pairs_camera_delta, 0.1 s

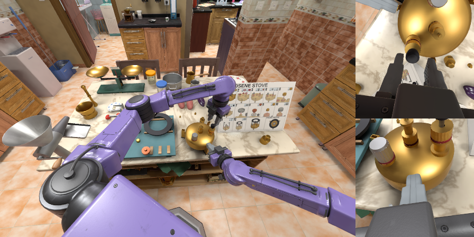R 166 145 679, -28 -30 91, 94 -26 21, 0. L 183 12 659, 0 65 76, -57 -62 54, 34. Base. Head 31 49. Camera 701, 0 -66 -75

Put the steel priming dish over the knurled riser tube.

R: position x=+0 y=+2 z=+4 rotation rx=-0.4 ry=+0.2 rz=+0.0 | L: position x=-63 y=-3 z=-2 rotation rx=+0.0 ry=-3.6 rz=-4.1 grip=+3 | base forward=+0 left=+0 turn_left=+0.0 | head pan=-0.1 tilt=+0.0
